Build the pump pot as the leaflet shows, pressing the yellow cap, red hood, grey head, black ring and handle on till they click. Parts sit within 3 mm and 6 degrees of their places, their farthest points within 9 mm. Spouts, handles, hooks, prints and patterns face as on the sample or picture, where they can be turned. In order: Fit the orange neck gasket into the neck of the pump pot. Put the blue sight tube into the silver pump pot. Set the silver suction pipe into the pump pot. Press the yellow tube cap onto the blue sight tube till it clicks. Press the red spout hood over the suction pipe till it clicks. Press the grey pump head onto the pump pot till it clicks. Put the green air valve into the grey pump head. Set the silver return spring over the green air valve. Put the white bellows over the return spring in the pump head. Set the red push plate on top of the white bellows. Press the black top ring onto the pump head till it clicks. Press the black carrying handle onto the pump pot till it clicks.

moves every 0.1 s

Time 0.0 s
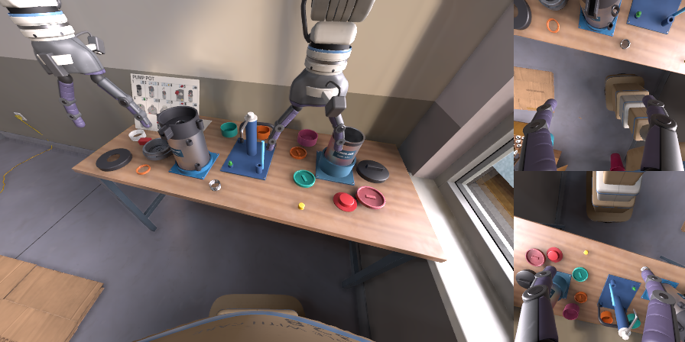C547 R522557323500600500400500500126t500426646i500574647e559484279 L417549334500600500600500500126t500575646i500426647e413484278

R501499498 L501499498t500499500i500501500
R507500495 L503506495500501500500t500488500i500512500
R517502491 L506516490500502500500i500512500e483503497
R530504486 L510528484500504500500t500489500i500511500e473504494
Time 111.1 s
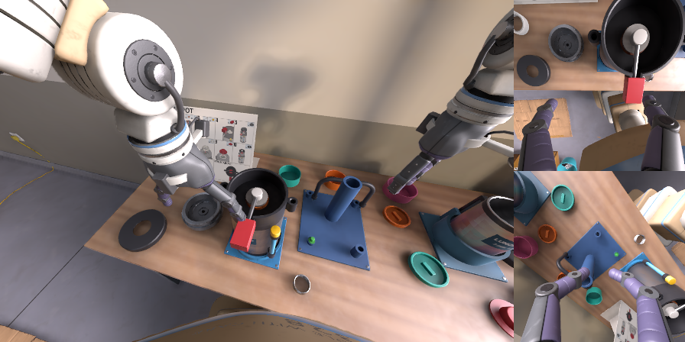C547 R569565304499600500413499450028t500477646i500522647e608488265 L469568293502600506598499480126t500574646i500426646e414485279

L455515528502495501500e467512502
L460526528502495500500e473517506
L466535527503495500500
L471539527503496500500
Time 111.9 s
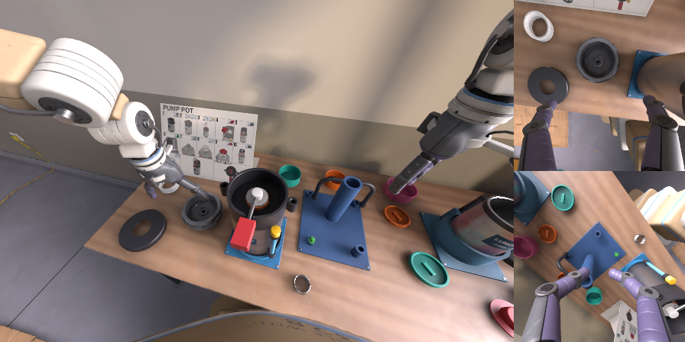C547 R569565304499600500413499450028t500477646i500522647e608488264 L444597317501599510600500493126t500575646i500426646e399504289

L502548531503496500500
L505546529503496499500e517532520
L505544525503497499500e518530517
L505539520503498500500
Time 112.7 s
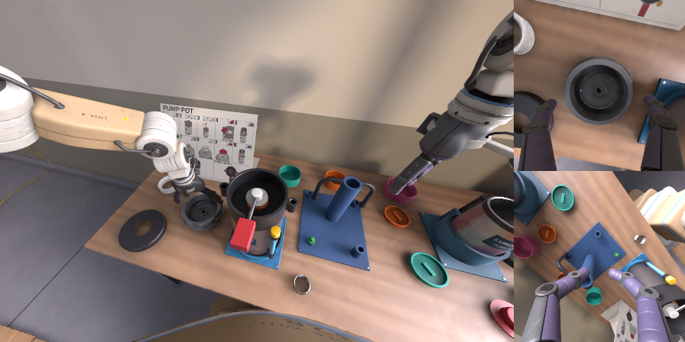C547 R569566303499600500413499450028t500477646i500522647e608488264 L446626333500599513600500500126t500575646i500426646e408524300

L500499499
hold
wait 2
L500499499
L501499499
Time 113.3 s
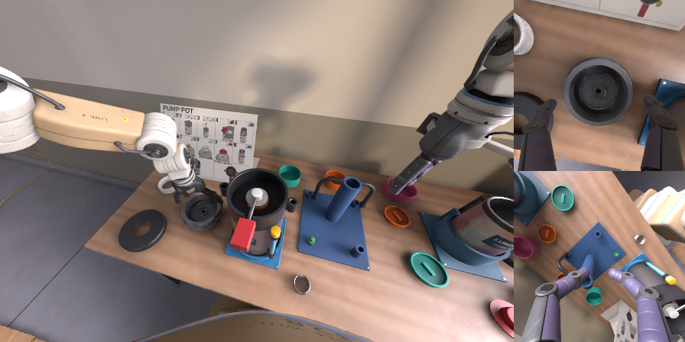C547 R569566304499600500413499450028t500477646i500522647e608488264 L446627333500599514600500500126t500575646i500426646e408525300

hold
L500498499
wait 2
Lt500501499i500498499
Lt500508496i500491496
Lt500518489i500481490
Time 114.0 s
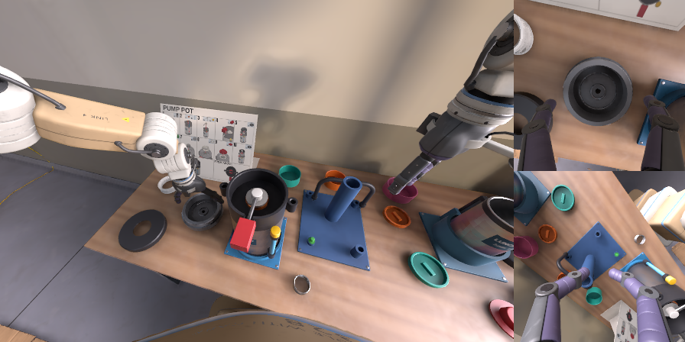C547 R569566304499600500413499450028t500477646i500522647e608488264 L446626333500599514600500500126t500577644i500423645e409525300

Lt500523484i500476485
Lt500518485i500480486
hold
hold
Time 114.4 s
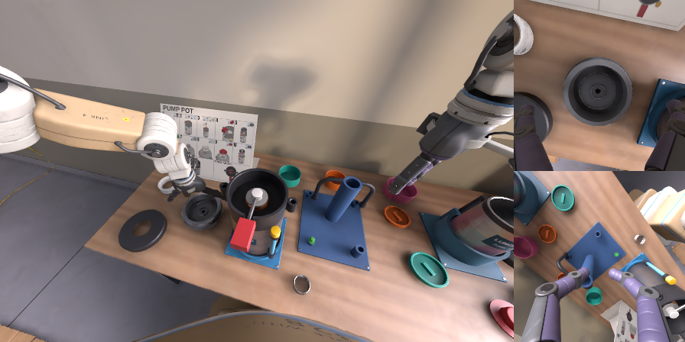C547 R569566304499600500413499450028t500477646i500522647e608488264 L446626333500599514600500500126t500600628i500400631e409525300

Li500498498
hold
L499503499t500488510i500513508
L498510499
L497517499t500488510i500512507
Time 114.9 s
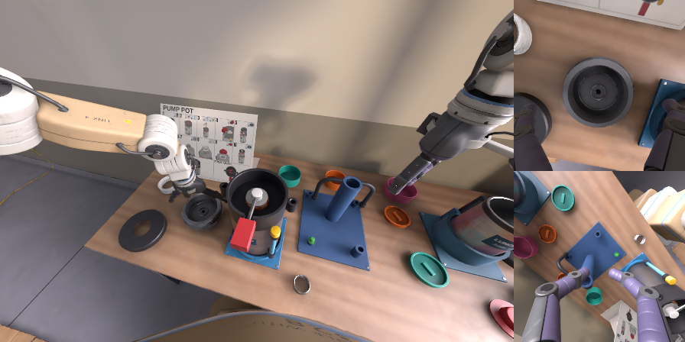C547 R569566304499600500413499450028t500477646i500522647e608488264 L446628333500599514600500500126t500592634i500407635e409526300

L498521499t500488509i500509506e500521503
L499520498t500489508i500514509e499524502
L499516498t500488507
L499509498t500489504i500513506
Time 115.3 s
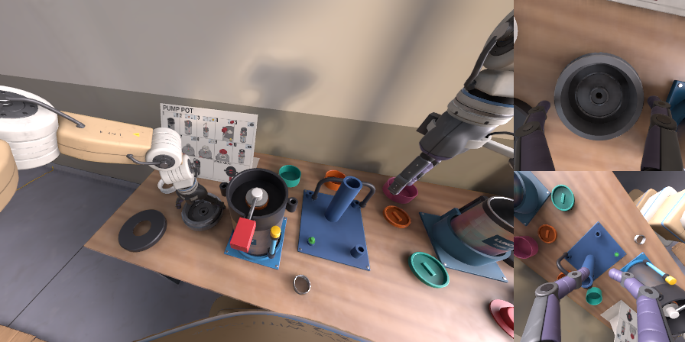C547 R569565303499600500413499450028t500477646i500522647e608488264 L445636333500599514600500500126t500579644i500420643e408534301

L499502500t500491502i500513503
Lt500499500i500501501
Lt500493502i500519506
Lt500479506i500539508
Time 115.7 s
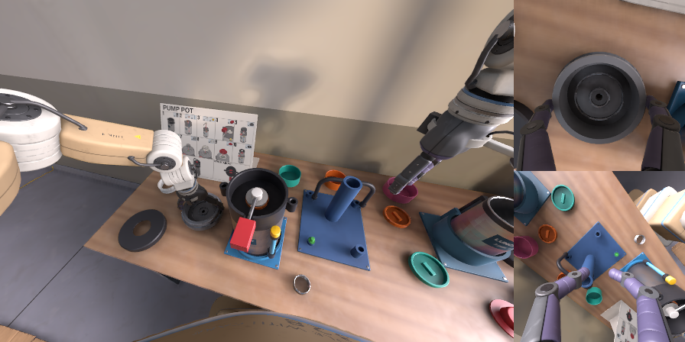C547 R569565304499600500413499450028t500477646i500522647e608488264 L445637333500599514600500500126t500575645i500426646e408534301

Lt500468506i500555504
Li500553504
Lt500459507i500558501
Li500557501
hold
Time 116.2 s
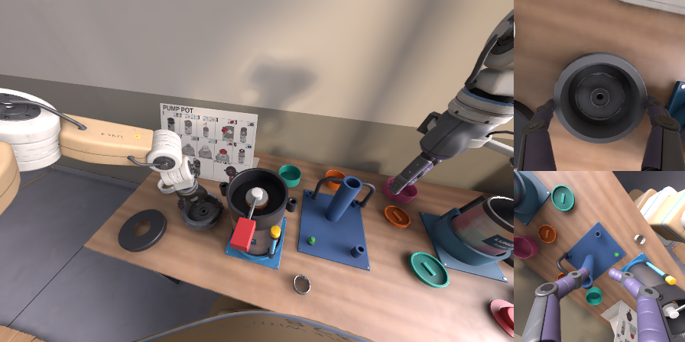C547 R569565304499600500413499450028t500477646i500522647e608488264 L445637333500599514600500500126t500575645i500428646e408534301

hold
L500489498
L500478498500501500500
L500469500500506500500
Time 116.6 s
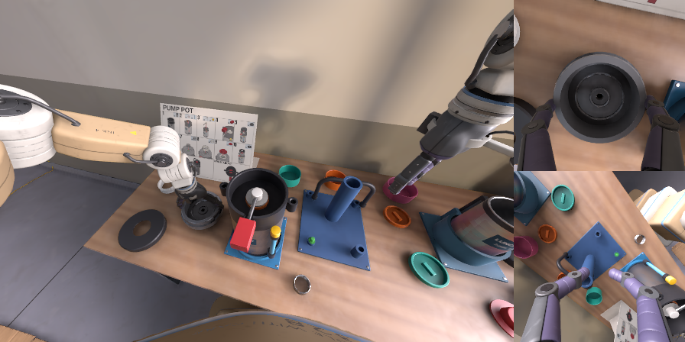C547 R569565304499600500413499450028t500477646i500522647e608488264 L445633333501599514600499500126t500575646i500428646e407531301

L499466499500511500500
L499461498500515500500
L499457498500517500500
L500455499500519500500
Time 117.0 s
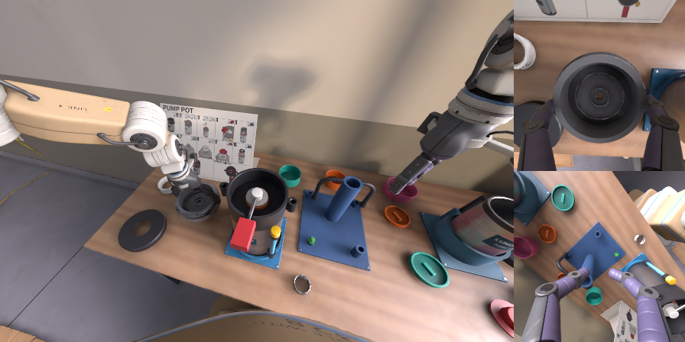C547 R569565303499600500413499450028t500477646i500522647e608488264 L445620333503599514599499483126t500575646i500428646e403521298

L500454498500519501500
L500451498500519501500
L500450498499518500500
L501450497499519500500e500470485
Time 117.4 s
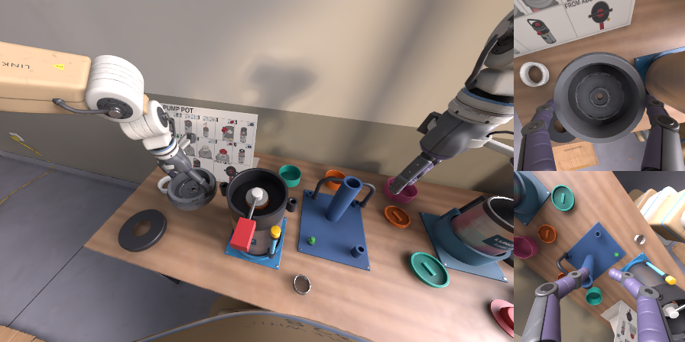C547 R569565304499600500413499450028t500477646i500522647e608488264 L446599332507599513589500455126t500575646i500428646e401509292

L503449496500519500500e503470485
L509448494500519500500e508471486
L516448492499519500500e513473487
R500499499 L525454489499518500500e521476490
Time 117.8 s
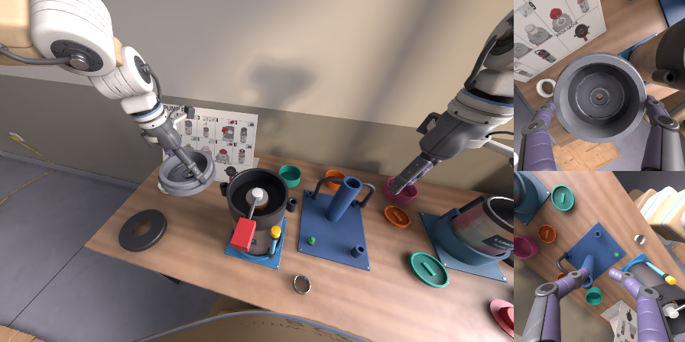C547 R569565304499600500413499450028t500477646i500522647e608488264 L449578331510599510573500432126t500575646i500428646e403496286

L533460486500518500500
L541469484500517500500
L545476482500516500500
L548484481500516500500
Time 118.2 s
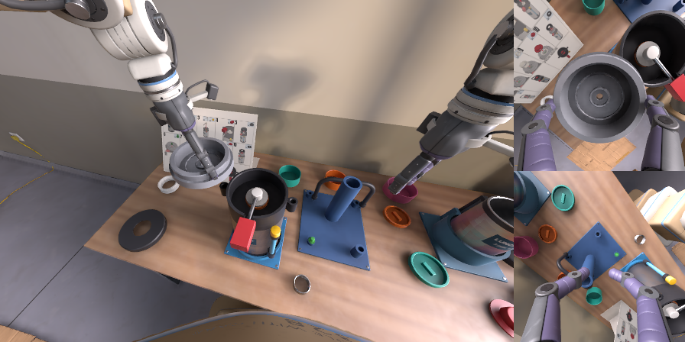C547 R569565304499600500413499450028t500477646i500522647e608488264 L465565324512599508554500416126t500574646i500428646e414488283

L550489480500515500500
L551497480500514500500
L548503480500513499500
L542510482500511499500
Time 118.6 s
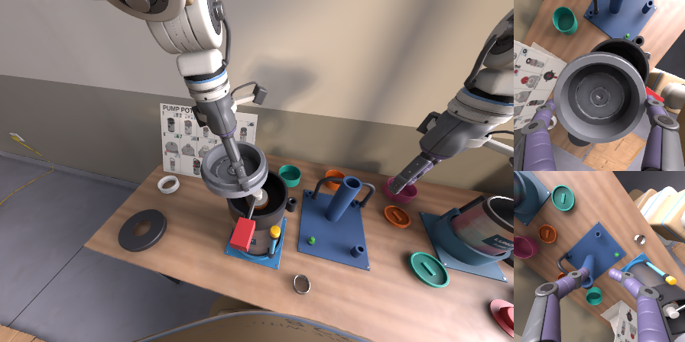C547 R569565304499600500413499450028t500477646i500522647e608488264 L486563317513599505536500407126t500574646i500428646e429487283

L535514485500509499500i500556501
L521515491500506499500
L508514495500504499500
L500508498
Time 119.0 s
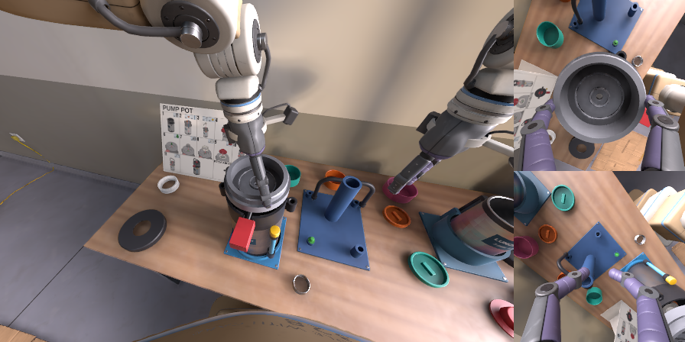C547 R569565304499600500413499450028t500477646i500522647e607488264 L497569313513599503526500403126t500574646i500427646e436490285

hold
hold
hold
hold
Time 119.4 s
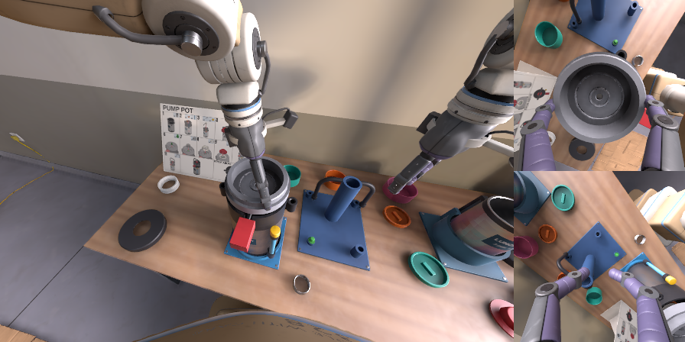C547 R569565304499600500413499450028t500477646i500522647e608488264 L497570313514599503526500403126t500574646i500427646e436491286

L499499499
L498499499
hold
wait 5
L498499498
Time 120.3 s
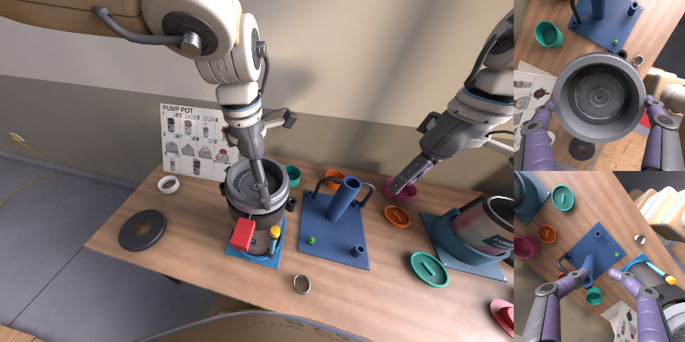C547 R569565304499600500413499450028t500477646i500522647e608488264 L496570313514599503526500403126t500574646i500427646e436491286

L498501497
L498502497
L498503497499500499500
L499503498
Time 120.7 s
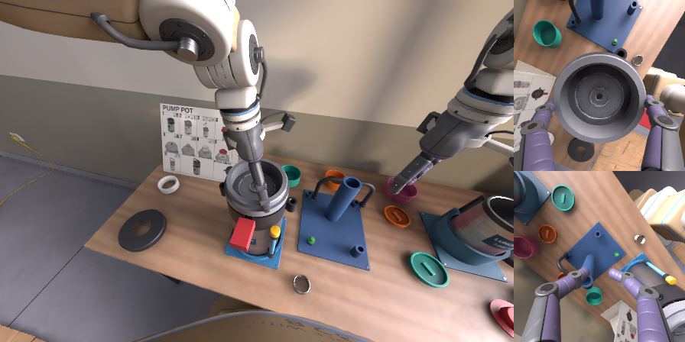C547 R569565304499600500413499450028t500477646i500522647e608488264 L496572312515599503526499403126t500574646i500427646e435491286

L499503499
L499501499
hold
hold
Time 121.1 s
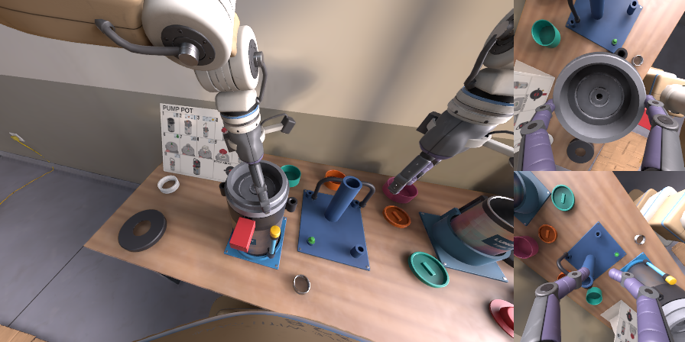C547 R569565304499600500413499450028t500477646i500522647e608488264 L496573312515599502526499403126t500574646i500427646e435492287

L499501498
L499504499
L499506499
L498508499
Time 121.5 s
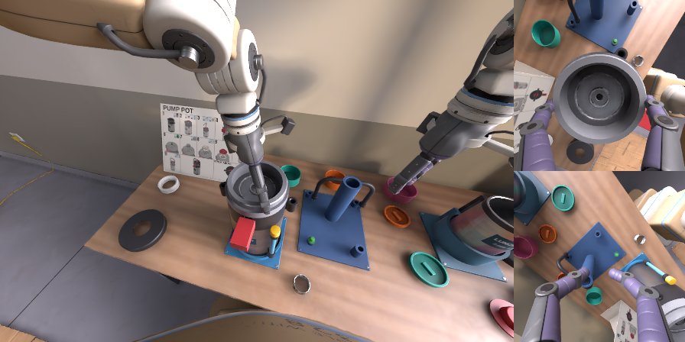C547 R569565304499600500413499450028t500477646i500522647e608488265 L496574312515599503526499403126t500574646i500427646e435493287

L498510499
L498512499t500461506i500560501
L498513499
L498513499500500501500
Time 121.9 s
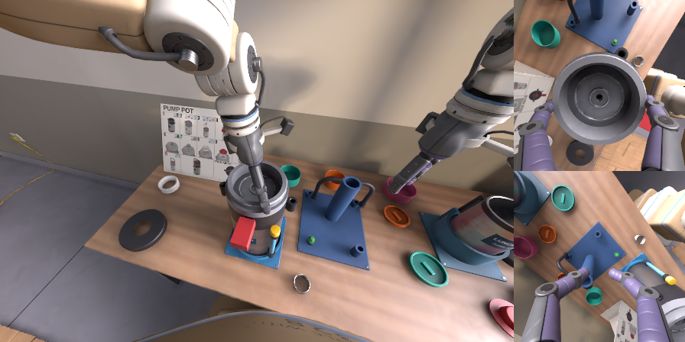C547 R569566304499600500413499450028t500477646i500522647e608488265 L496574313516599503526499403126t500574646i500427645e435493288

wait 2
L499509499
L499505498
L499502498
L499500498
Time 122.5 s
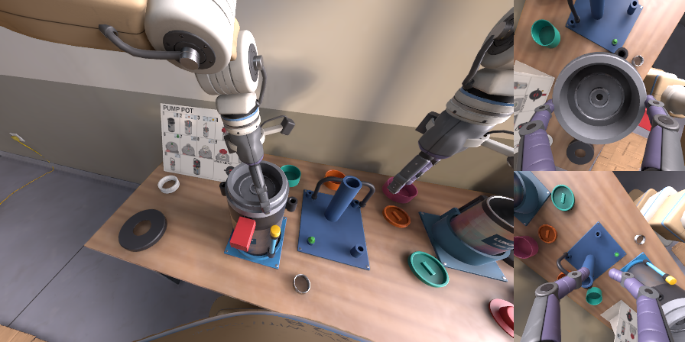C547 R569566304499600500413499450028t500477646i500522647e608488265 L496574313515599503526499403126t500574646i500428646e435493288

hold
hold
L499498498
L499497498
L499497498
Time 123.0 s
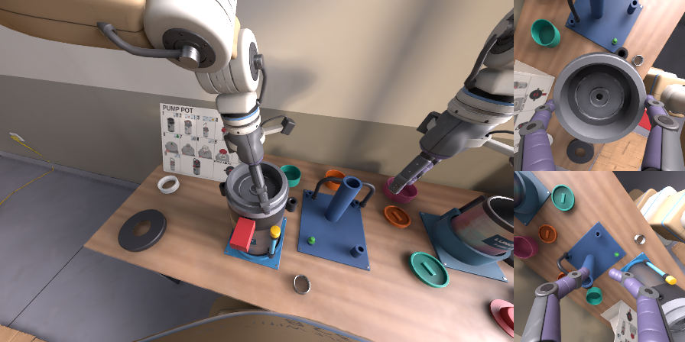C547 R569565304499600500413499450028t500477646i500522647e608488264 L496574312514599502526499403126t500574646i500428646e435492287

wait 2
Lt500481505i500530505
Lt500499500i500500501
Lt500502500i500498500
Lt500504499i500497500
Lt500509495i500493496
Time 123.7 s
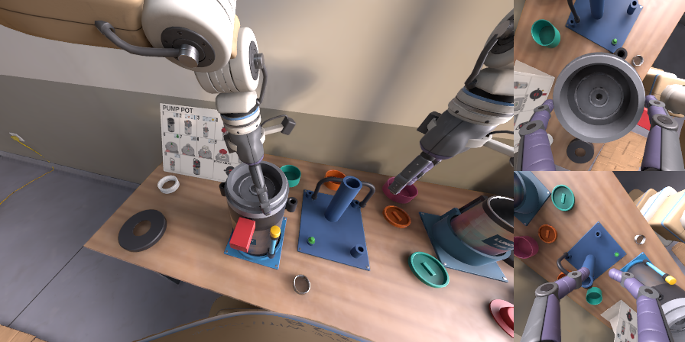C547 R569565304499600500413499450028t500477646i500522647e608488264 L496573312515599503526499403126t500577645i500424645e435492287

Lt500506496i500493496
Lt500503498i500495498
Lt500499500i500499500
hold
hold
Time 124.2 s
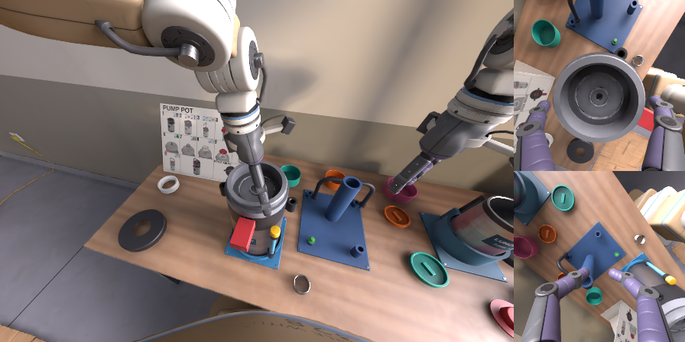C547 R569565304499600500413499450028t500477646i500522647e608488264 L496573312514599503526499403126t500582642i500418642e435492287

hold
Li500501500
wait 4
R492506499501498500500t500488500i500512500 L498487499
R485514501501496500500 L495476499500498500500
R478523503501493501500t500490500 L479474496500493501500
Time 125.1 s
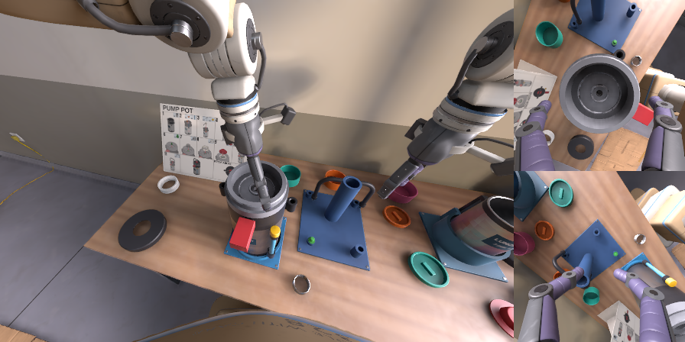C547 R565570304499600501415500447048t500467646i500531647e607489267 L495567312514599503528499404126t500582642i500419643e435490285

R474529505502492501500i500505500 L460480493500487502500
R472536507503490502500 L448488492499483502500
R474540508503488502500 L443493491499479503500
R478544504503487503500e489520526 L441498491498476504500
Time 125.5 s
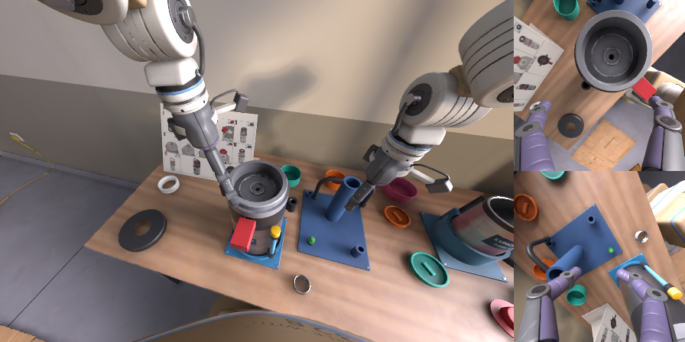C547 R555586308497600503425500434052t500465646i500534647e602494278 L474563309510599506552500415126t500582642i500419643e419486282

R481545499503487503500 L442499491497474504500
R482547495503487503500 L441500491497472504500e461498485
R482547494503487503500 L441501492497471504500e464497480
R483548493503488503500 L440502493497471503500e465499480
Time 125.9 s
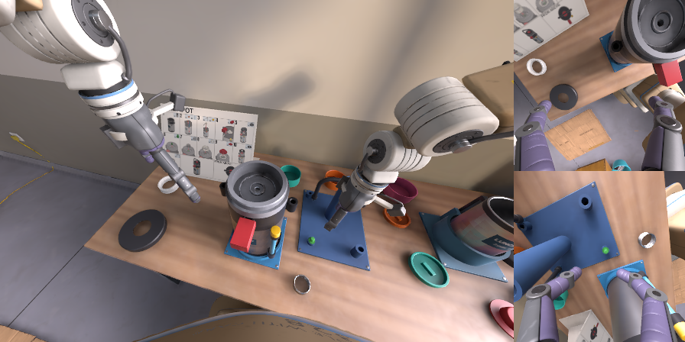C547 R547605306492600506438499422053t500465646i500534647e597504288 L450563306504600505581499441126t500582642i500419643e402486275

R485547494503489503500 L441503493496472503500e469501479
R488543495502490503500e495540519 L445503494497475503500e473502481
R492536496502492502500e499539514 L453503494497480502500e477505485
R497526497502495501500 L466501496498486502500
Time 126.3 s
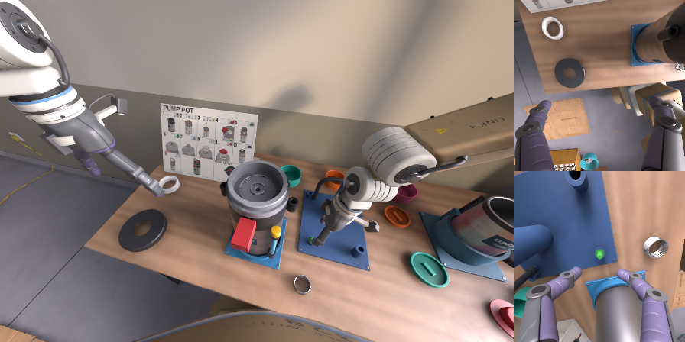C547 R543621305489599506448499415053t500465646i500534647e595519296 L431565304501600501595499468126t500582642i500419643e389487266

R499517498501497501500 L477500497498491502500
R500508499 L489499498499495501500
hold
hold
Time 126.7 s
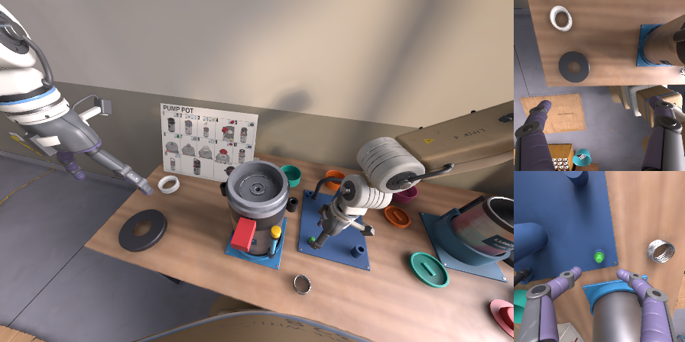C547 R543626305488599507450500413053t500465646i500534647e594524297 L424565304501600500597499477126t500582642i500419643e385489265

hold
hold
R501499499
L502499499
R501499499
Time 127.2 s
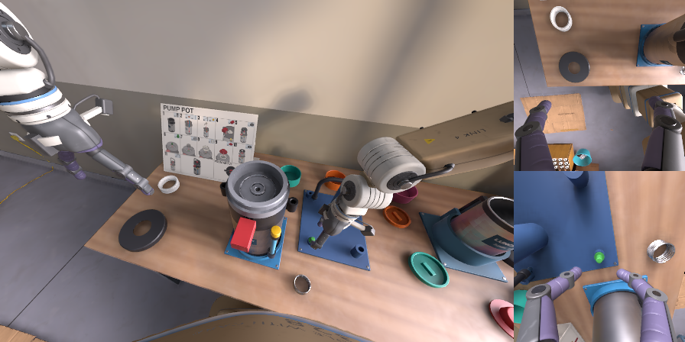C547 R543626305488599507450500413053t500465646i500534647e595524297 L425565304500600500597500477126t500582642i500419643e386488265

hold
hold
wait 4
R500506499t500505500i500495500
R500514499
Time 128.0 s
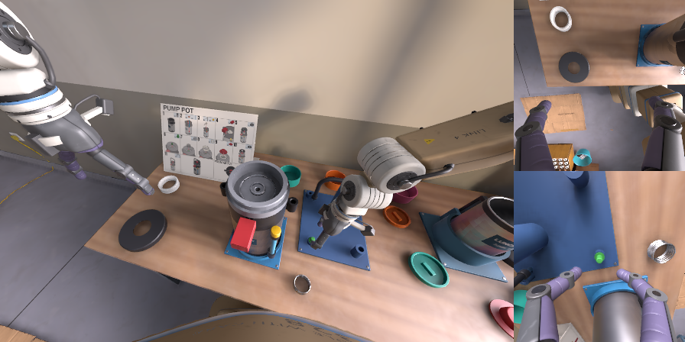C547 R543626305488599507450500413052t500465646i500534647e595525297 L425565304500600500597500477126t500582642i500419643e386488265

R500520499t500505500i500495500
R500522499t500505500i500495500e501526503
R500517499501500500500t500505500i500495500e502523502
R501512499t500505500i500495500
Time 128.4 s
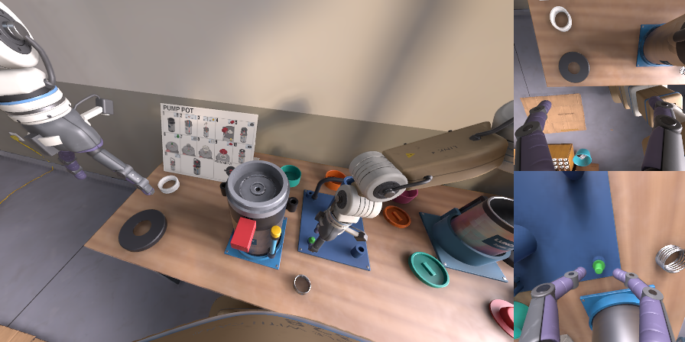C547 R543635305488599506450499413040t500472646i500528647e595533298 L425565304500600500597500477126t500582642i500419643e386488265

Rt500505500i500495500
Rt500505500i500495500
R500499499t500505500i500495500
Rt500505500i500495500
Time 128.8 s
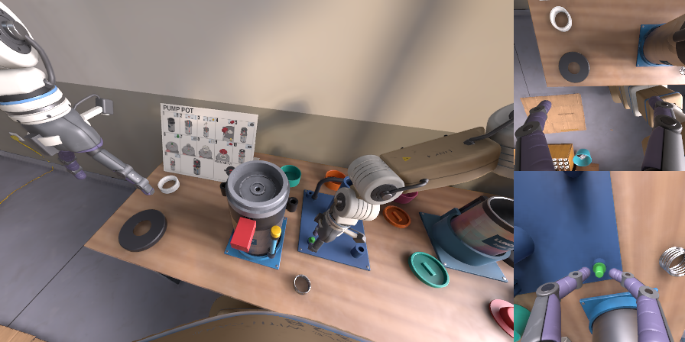C547 R543637305488599507450500413027t500478646i500522647e594535298 L425565304500600500597500477126t500582642i500419643e386488265

Rt500505500i500495500
Rt500505500i500495500
Rt500505500i500495500
Rt500505500i500495500
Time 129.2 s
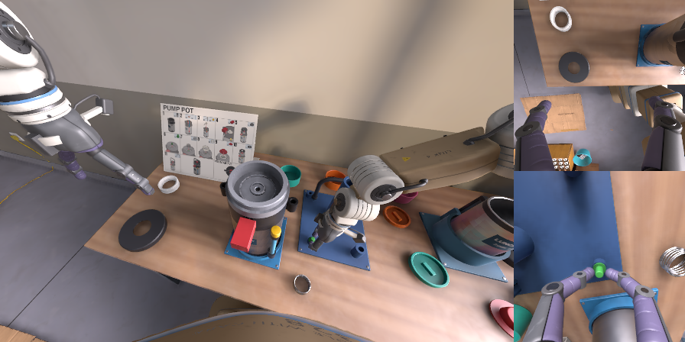C547 R543637305488599507450500413014t500485646i500516647e594535298 L425565304500600500597500477126t500582642i500419643e386488265

Rt500505500i500495500
Rt500501500i500499500
Rt500504498i500493497
Rt500508496i500487494
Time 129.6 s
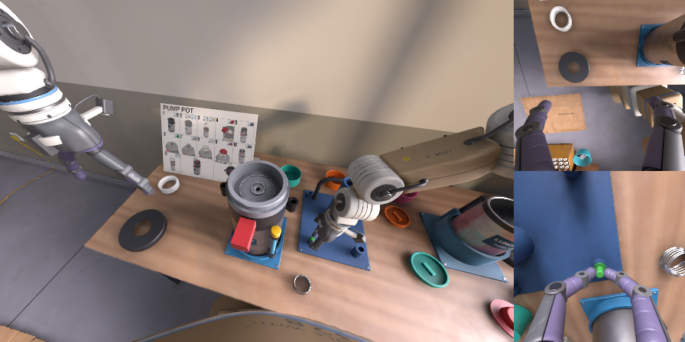C547 R543637305488599507450500413009t500488646i500513647e594535298 L425565304500600500597500477126t500582642i500419643e386488265

Rt500511495i500484493
hold
hold
R501487499i500484494
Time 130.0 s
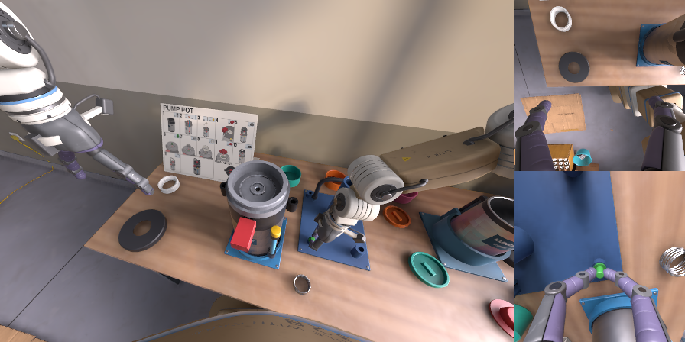C547 R543637305488599507450500413007t500489646i500513646e594535298 L425565304500600500597500477126t500582642i500419643e386488265

R500474499500499500500
R497460500500496500500
R493452502500492500500
R491445504500489500500
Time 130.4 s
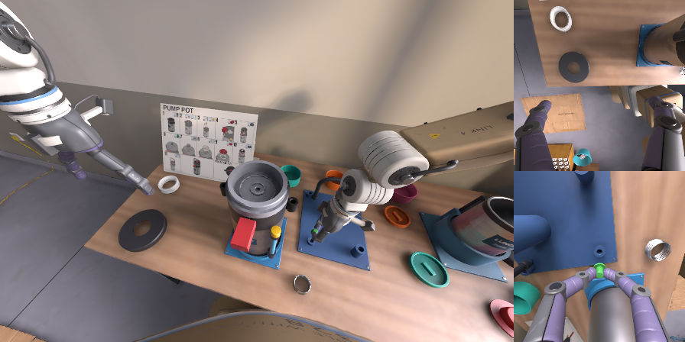C547 R541620306487599507457500410007t500488646i500512647e596524296 L425565304500600500597500477126t500582642i500419643e386488265

R489443504500489500500e495459490
R489442504499490500500e494459488
R488442504499490499500e493462487
R487443505500490500500e492467486
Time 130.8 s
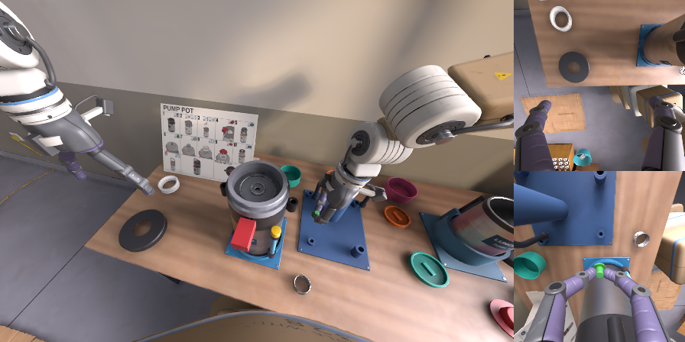C547 R536597308487599504471500404007t500488646i500512647e594508291 L425565304500600500597500477126t500582642i500419643e386488265

R486443505500490500500e490468486
R485444504500491500500e487470486
R482446504500492500500
R476446504499492500500
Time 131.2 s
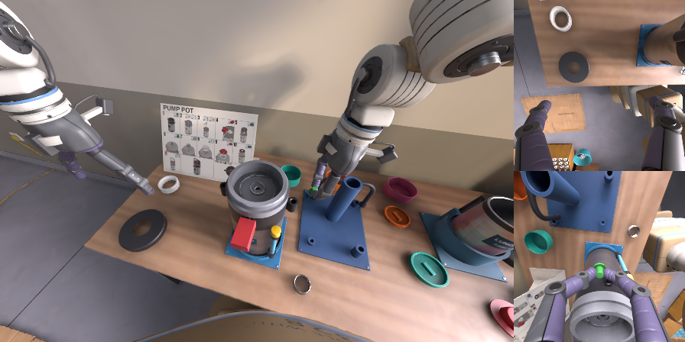C547 R529574310486599503483501401007t500488646i500512647e590495285 L425565304500600500597500477126t500582642i500419643e386488265

R470450504499492500500
R460461503500492500500
R453475502500493500500
R447488502500494500500
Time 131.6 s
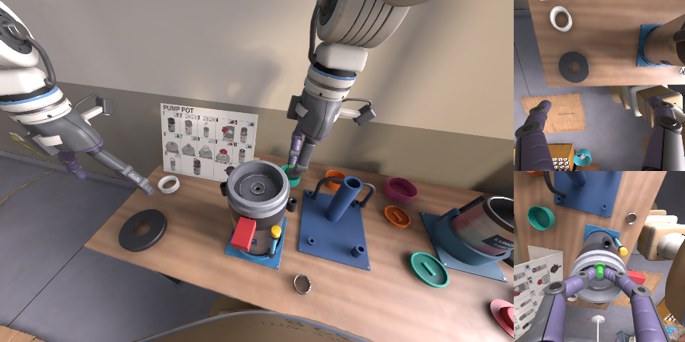C547 R512560311486599500494500400007t500488646i500512647e573487282 L425565304500600500597500477126t500582642i500419643e386488265

R447501502500494500500
R461519501501495501500
R480531501501497501500
R495530500e496514512
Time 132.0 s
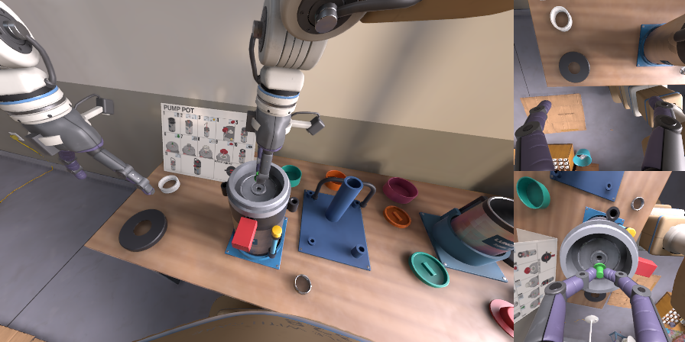C547 R498568312486599500500500400007t500488646i500512647e558491286 L425565304500600500597500477126t500582642i500419643e387488265

R500522499
R501511499
R501503499
hold
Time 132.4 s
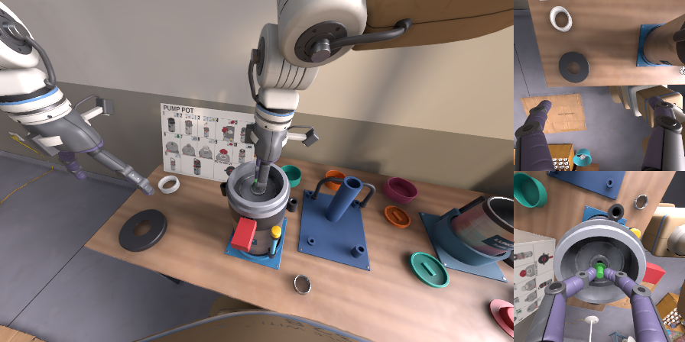C547 R498573312486599500500500400007t500488646i500512647e558493288 L425566304500600500597500477126t500582642i500419643e386488265

hold
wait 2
R502499498
hold
hold
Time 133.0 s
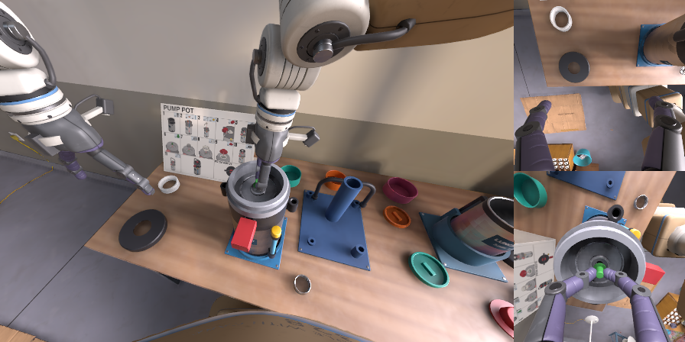C547 R498573312486599500500500400007t500488646i500512647e558493288 L425566304500600500597500477126t500582642i500419643e386488265

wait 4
R501500499
R501502499
R500503499
R500503499
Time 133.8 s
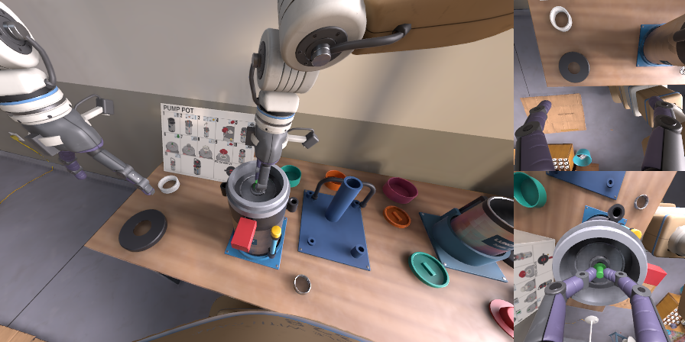C547 R498574312486599500500500400007t500488646i500512647e558494288 L425566304500600500597500477126t500582642i500419643e386488265

R501503499
R501503499
R501504499
R501504498
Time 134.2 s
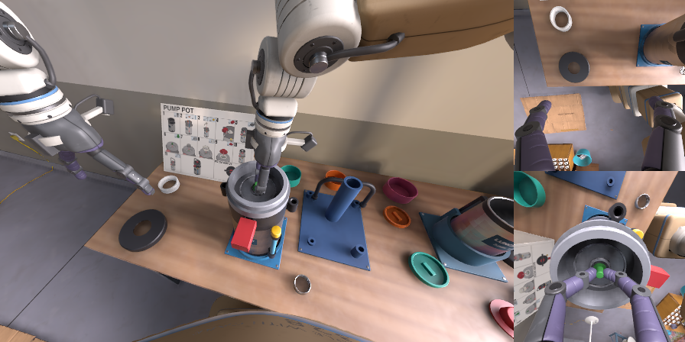C547 R498576312486599500500500400007t500488646i500512647e558495289 L425566304500600500597500477126t500582642i500419643e386488265

hold
R501500499
hold
hold
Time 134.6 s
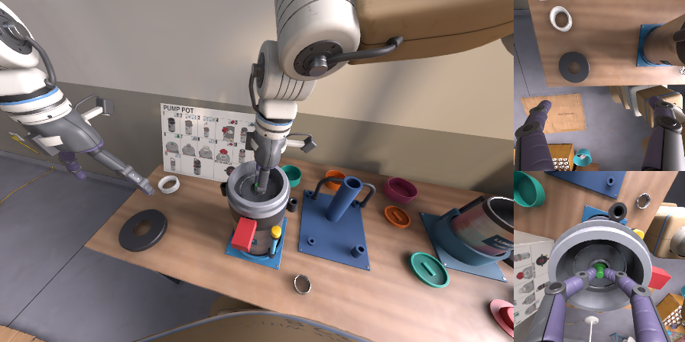C547 R498576312486599500500500400007t500488646i500512647e558495289 L425566304500600500597500477126t500582642i500419643e386488265

hold
Rt500505498i500492497
Rt500499500i500499500
Rt500498500i500502500
Rt500496500i500504500
